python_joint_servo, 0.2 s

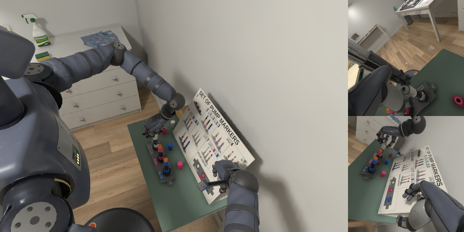R joints 75 52 -93 99 97 -44 -31, 519 -157 202, 0 0 -100, 34 94 0, 45, tips 15 16 124, 23 77 125, 6 77 125, -10 40 66, -22 40 60. L joints 78 35 -108 90 105 -92 -138, 405 204 126, 0 0 -100, 98 -21 0, 29, tips 15 -24 125, 24 -68 126, 6 -68 125, -10 -43 56, -22 -41 51. Torso joints 822. Camera 243 -423 929, 26 63 -73, 91 -41 -3
right.servo_j([1.317, 0.908, -1.615, 1.729, 1.696, -0.770, -0.544])
right.gripper.move(0.045)
right.move_thumb(0.015, 0.016, 0.124)
right.move_index(0.023, 0.077, 0.125)
right.move_middle(0.006, 0.077, 0.125)
right.move_ring(-0.010, 0.040, 0.066)
right.move_little(-0.022, 0.040, 0.060)
left.servo_j([1.354, 0.605, -1.893, 1.565, 1.835, -1.603, -2.417])
left.gripper.move(0.029)
left.move_thumb(0.015, -0.024, 0.125)
left.move_index(0.024, -0.068, 0.126)
left.move_middle(0.006, -0.068, 0.125)
left.move_ring(-0.010, -0.043, 0.056)
left.move_little(-0.022, -0.041, 0.051)
torso.move(0.822)

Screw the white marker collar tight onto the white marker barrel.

right.servo_j([1.319, 0.910, -1.615, 1.732, 1.695, -0.771, -0.541])
right.move_index(0.024, 0.076, 0.125)
right.move_ring(-0.010, 0.040, 0.065)
right.move_little(-0.021, 0.039, 0.059)
left.servo_j([1.309, 0.722, -1.817, 1.562, 1.956, -1.461, -2.124])
left.gripper.move(0.036)
left.move_thumb(0.015, -0.021, 0.124)
left.move_index(0.024, -0.074, 0.125)
left.move_middle(0.006, -0.072, 0.125)
left.move_ring(-0.010, -0.041, 0.062)
left.move_little(-0.021, -0.038, 0.055)
